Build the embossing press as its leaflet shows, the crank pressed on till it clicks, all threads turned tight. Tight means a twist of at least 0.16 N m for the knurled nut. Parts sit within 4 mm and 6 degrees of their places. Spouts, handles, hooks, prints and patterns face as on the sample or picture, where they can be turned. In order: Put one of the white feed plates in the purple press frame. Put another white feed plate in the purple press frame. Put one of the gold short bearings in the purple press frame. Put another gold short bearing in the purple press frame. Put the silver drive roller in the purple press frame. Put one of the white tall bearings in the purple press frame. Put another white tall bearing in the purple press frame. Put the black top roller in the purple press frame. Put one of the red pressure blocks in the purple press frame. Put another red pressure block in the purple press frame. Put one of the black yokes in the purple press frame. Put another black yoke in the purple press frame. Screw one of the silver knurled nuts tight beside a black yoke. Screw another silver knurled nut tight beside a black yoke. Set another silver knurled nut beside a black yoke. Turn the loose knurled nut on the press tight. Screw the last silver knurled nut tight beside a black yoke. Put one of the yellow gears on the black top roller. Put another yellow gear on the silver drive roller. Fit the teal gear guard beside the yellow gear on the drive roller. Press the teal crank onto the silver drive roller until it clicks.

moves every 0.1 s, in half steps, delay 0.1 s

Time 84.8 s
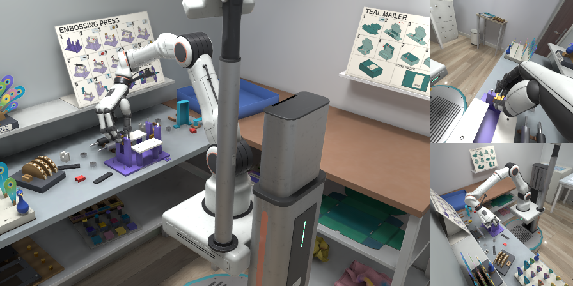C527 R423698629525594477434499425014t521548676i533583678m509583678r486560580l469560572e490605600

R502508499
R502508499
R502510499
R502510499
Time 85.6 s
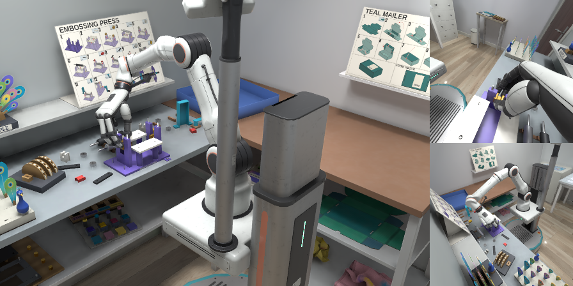C527 R423703629525594477434499425014t521548676i533583678m509583678r486560580l469560572e489606601

R502510499
R502510499
R502510499
R502508499
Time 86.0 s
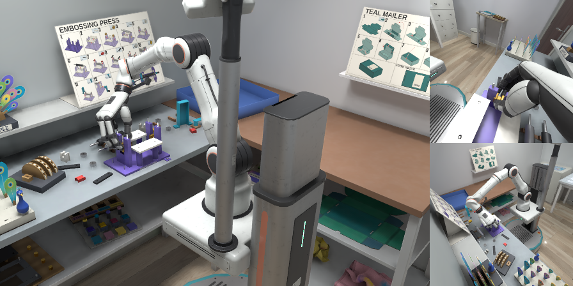C527 R423705629525594477434499425014t521548676i533583678m509583678r486560580l469560572e488606601

R502508499
R502510499
R502510499
hold
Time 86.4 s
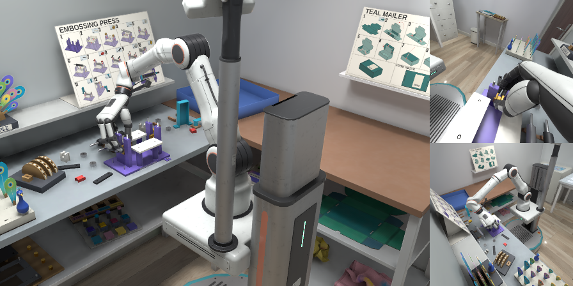C527 R423708629525594477434499425014t521548676i533583678m509583678r486560580l469560572e487607602

hold
Rt501513496i499494498m499494497
Rt500504499i500498499m500498499
Rt500499500i500501500m500501500
Rt500499500i500501500m500501500
Rt500498500i500502500m500502500
Rt500498500i500502500m500502500
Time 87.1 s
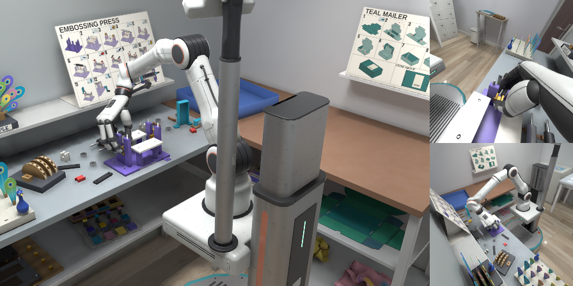C527 R423709629525594477434499425018t521545677i533586678m509585678r486560580l469560572e487607602

Rt500495500i500506500m500507500r500499502l500499502
Rr500496504
Ri500504500r500498508l501497507
Rr500499506l502496506
Rr500500504l501498507
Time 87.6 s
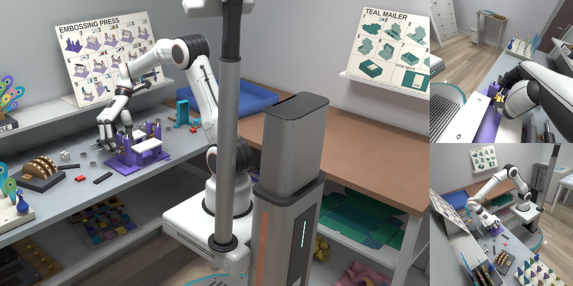C527 R423709629525594477434499425029t521541677i533591678m509592678r486557584l469558576e487607602

R502490499r500500503l501500505
R502480499r500500503
R502460499r500500503l500500502
R502446499r500500503
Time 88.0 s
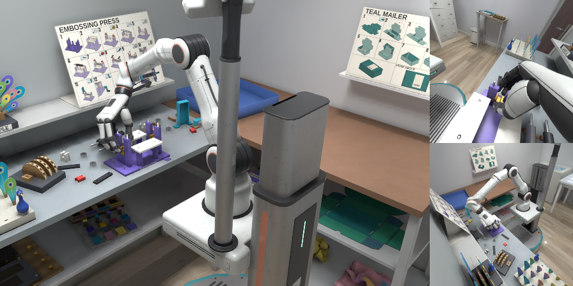C527 R423707629525594477434499425030t521541677i533592678m509592678r486557590l470556583e488607602

R502448499r500500503
R502462499
R502480499
hold
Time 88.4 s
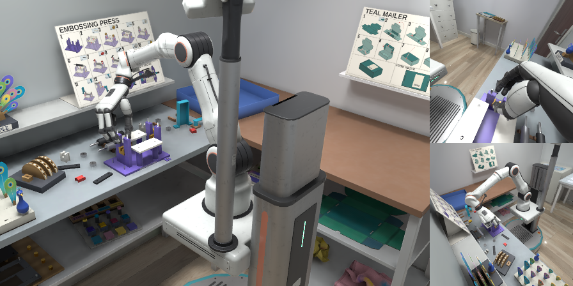C527 R423697629525594477434499425030t521541677i533592678m509592678r486557594l469556584e490605599

hold
hold
Rt500499501i500503501m500499499
Rt500487503i499517504m499489492
Rt500468503i497534503m498474468
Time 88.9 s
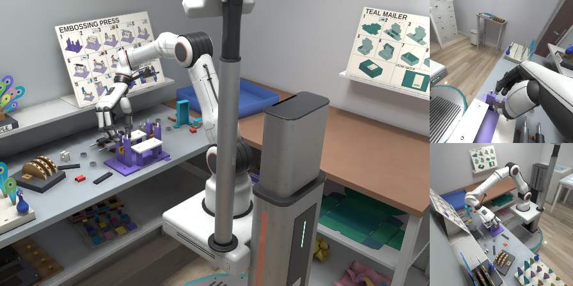C527 R423696629525594477434499425030t521540677i533593678m509591678r486557594l469556584e490605599

Rt501458500i492544498m499473446
Rt500459496i493536495m500484443
Rt500475495i495521495
Ri495507497m502500485
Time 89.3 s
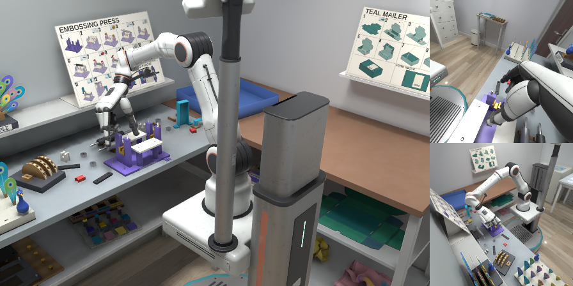C527 R423696629525594477434499424085t521495678i527641679m507562621r486557594l469556584e490605599

Ri496502499m501500495
R502498499m500500498
hold
Rt500503501i500499500
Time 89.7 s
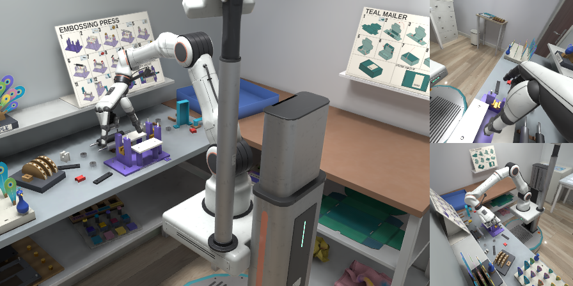C527 R423696629525594477434499425100t521484675i522649676m509562606r486557594l469556584e490605599

R503496501500504500500t500511502i500494502
R501492506502510499500t501516502i500489502
R501486513503516501500t500513500i499485501
R499482518503524503500t500509500i500488500
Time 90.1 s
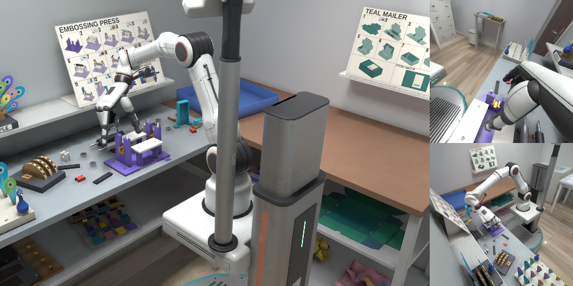C527 R423696630525594476432500427085t522495677i522642678m509562606r486557594l469556584e491604599

R500478524505530502500t500510499i500490499
R499476527505536502500t500512500i500489500
R500474529505538502500t500512500i500488500
R500474529507538501500t500511500i500487500
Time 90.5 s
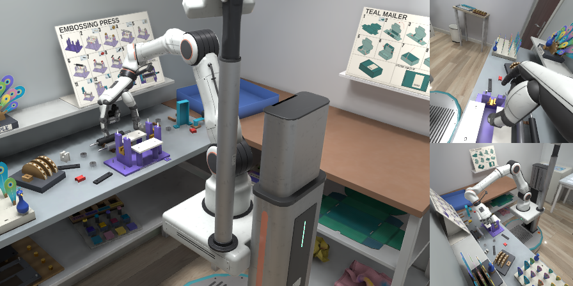C527 R422692635519595474418501443062t522510677i521625678m509562606r486557594l469556584e496602596

R498474529507540501500t500510500i500488500
R498478529507540501500t500509500i500488500
R499484531507538501500t500509500i500488500
R498488534507540501500t500509500i500488500
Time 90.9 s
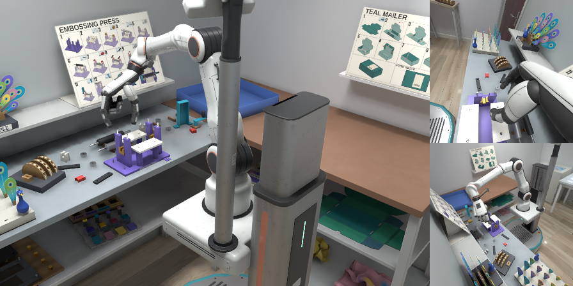C527 R420687641511596474405503470041t522523677i521608678m509562606r486557594l469556584e501598592

R496492535508540499500t500510500i500490500
R496496535508540499500t500510500i500495500
R495498537508540499500t500501500i500498500l501500500
R495498537508540499500t500506498i500491498m500500497r500500498l501500499
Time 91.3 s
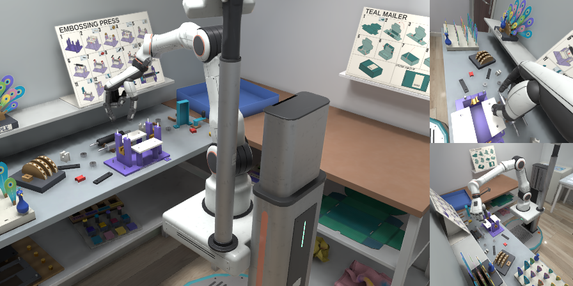C527 R419685649505597476400505500022t522535677i522596678m509562606r486557594l469556584e505596587

R496502535507540497500t500500499i500499500m500500499r499500500l501500500
R497508532507540497500t500506499i500495499m500500499r500500499l500500499
R495514528507540497500t499499501i499503501m500500502r500500501l500500501
R496518526507542497500t500501500i500497499m500500501r501500500
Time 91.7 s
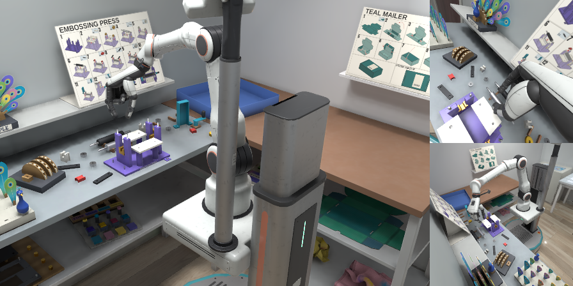C527 R418686657500598478405507529017t522538676i522593678m509562604r486557593l470556584e507595584

R497526523506540495500t501507499i501491498m500500497r500500497l500501498
R496532521506538495500t500500501i500502500m500500501r499500500l500500501
R496542521505530498500r499500501l500500501
R496550526505524498500r500500502
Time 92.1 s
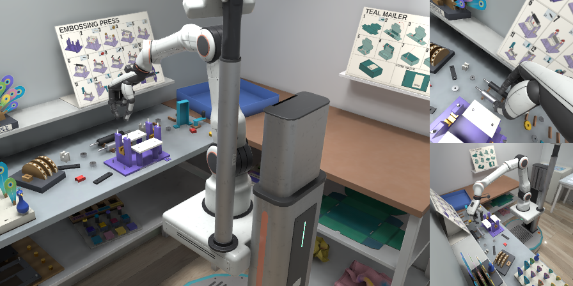C527 R416692663497598482418508556011t522543676i522588677m509561603r486557592l470556583e508595582

R495554528504516498500
R494552525504508498500
R495548518502504499500
R495540513
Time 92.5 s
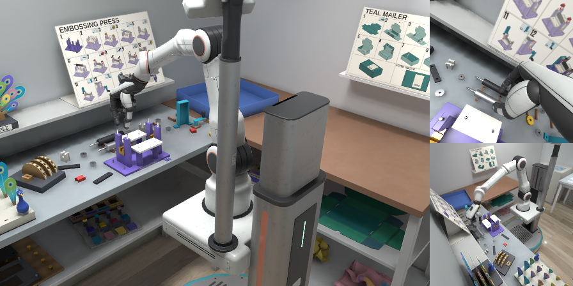C527 R415703669496599484426508567017t521539677i522594678m509562606r486557594l469556585e504596586

R497530508
R499518503
R499510498
hold
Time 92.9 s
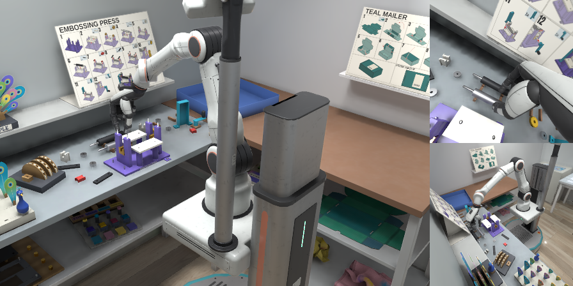C527 R414710671496599484426508567018t521539677i522594678m509562606r486557594l469556585e501598590

hold
R502500499
R500506496
R498514490
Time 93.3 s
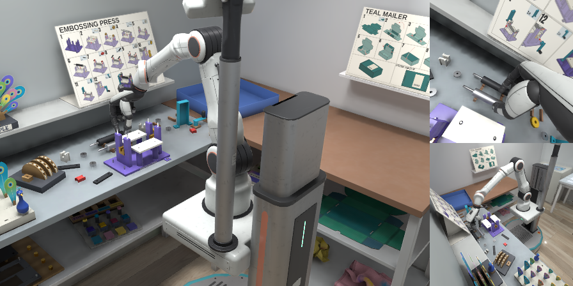C527 R414711671496599484426508567018t521539677i522594678m509562606r486557594l469556585e501598590

R493526485
R492534482502502499500
R493532485
R498524490
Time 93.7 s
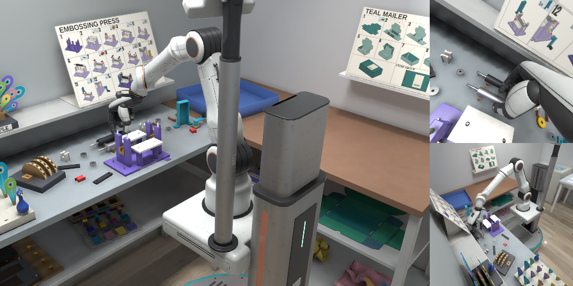C527 R412717668497599485427508568018t521539677i522594678m509562606r486557594l469556585e499599591

R498514496
R499508498
hold
hold
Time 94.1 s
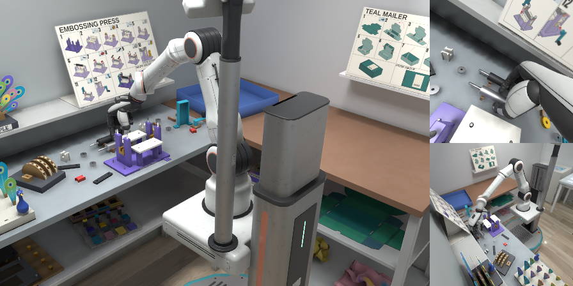C527 R411720667497599485427508568018t521539677i522594678m509562606r486557594l469556585e498599592

hold
Rt500503499i499497500
Rt500509498i500496499m500500499r500500499l501500499
Rt500502500i499500500m499500500r500500501l501500500
Rt500503500i500498500r499500500
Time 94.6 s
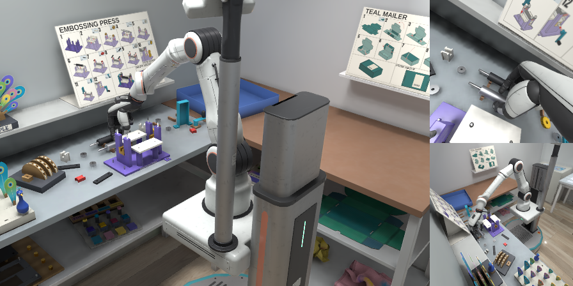C527 R412720667497599485427508568013t521542676i522591677m509561605r486557593l470556584e498599592

Rt501512497i501489498m500500497r500500497l500500498
Rt502521493i503480494m500499495r500500496l501500496
Rt502518494i503485495m500500495r500500496l501501496
Rt502522493i503482494m500500495r500500496l501501496
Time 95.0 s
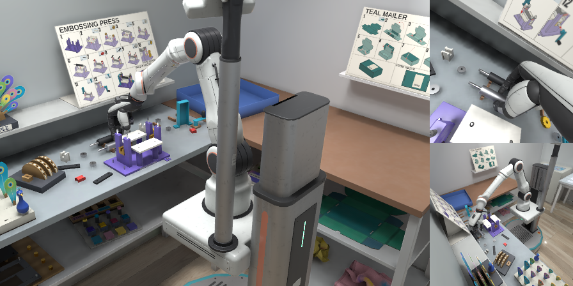C527 R412720667497599485427508568009t522544676i522588677m509561601r486557590l470556581e498599592

Rm500500495r500500496l501501497
Rt502523493i503481494m500500496r500501496l500501497
Ri503481494m500500496r500501496l500501497
Rm500500496r500501496l500501497
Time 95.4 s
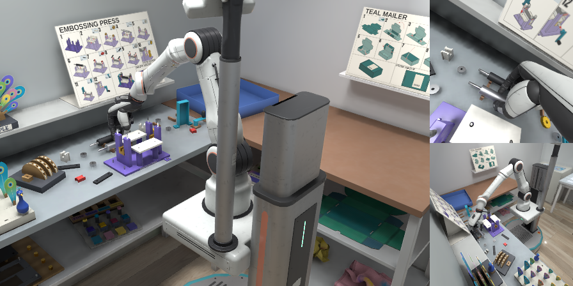C527 R412720667497599485427508568009t522544676i523587677m509561596r486557585l470558577e498599592

Rm500500496r500501496l500501497
R499494498m500501497l500501497
R499490498499498503500m500502497r499502498
R499480498
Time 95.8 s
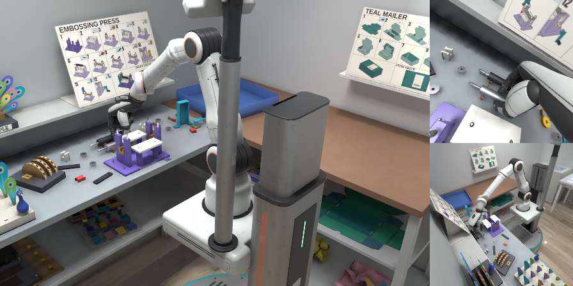C527 R412720667497599485427508568009t522544676i523588677m509562591r486558581l469559573e498599591

R500470500
R503458497r500502499
R509452491500502500500
R519436485501504502500
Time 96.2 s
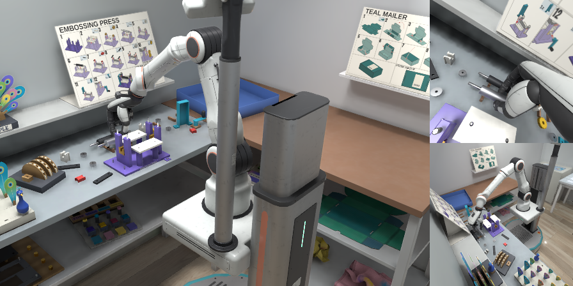C527 R412714667496599485427507568009t521545676i523588677m509563589r486561580l469559573e500598590

R532424474501504502500
R543414465503504501500
R546412462503506501500
R550410460503506501500
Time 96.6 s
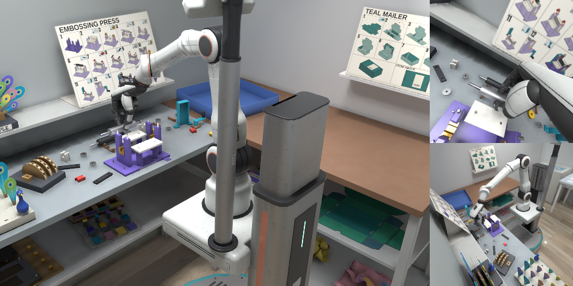C527 R418698661493599487429504570009t521545676i523588677m509563589r486561580l469559572e509594578

R553414456501506502500
R556428455501506502500
R562446452503506501500
R558470458502506499500
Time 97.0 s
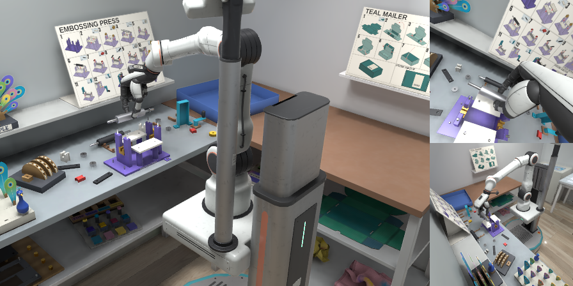C527 R430682652490599490433500574009t521545676i523588677m509563589r486561580l469559572e523592561

R542494472500504500500
R525512487499502498500
R510522498499502498500
R502522504
